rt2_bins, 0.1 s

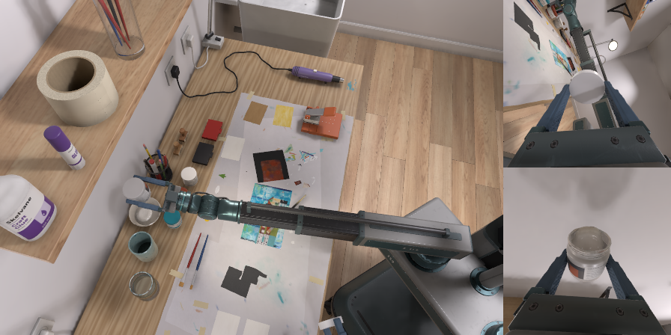R 802 -761 211, 76 -59 27, 64 75 -16, 66. L 487 -140 148, -26 -97 0, -25 7 97, 66. Camera 741 -158 1252, -25 -41 -88, -87 50 1

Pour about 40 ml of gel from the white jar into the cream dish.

0 128 128 128 128 128 128 76 128 128 128 128 128 128 78
